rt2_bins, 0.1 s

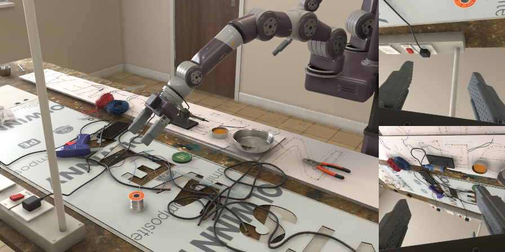R 332 108 336, 48 52 -70, -86 11 -50, 90. L 317 859 226, 27 69 -67, -93 37 2, 76. Camera -441 1611 743, 56 -72 -42, -79 -61 0

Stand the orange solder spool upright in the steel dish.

0 128 128 128 128 128 128 10 126 134 127 129 128 131 48
